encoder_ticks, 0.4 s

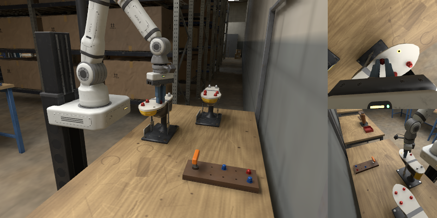R joints 6 10 131 0 40 -150, 426 -40 197, 0 0 -100, -59 -81 0, 13. Torso joints 524. Camera 717 -894 442, -29 91 -30, 95 31 0
2119,2157,3537,2047,2498,339,13,524

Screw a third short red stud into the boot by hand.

2119,2158,3537,2048,2498,687,0,524
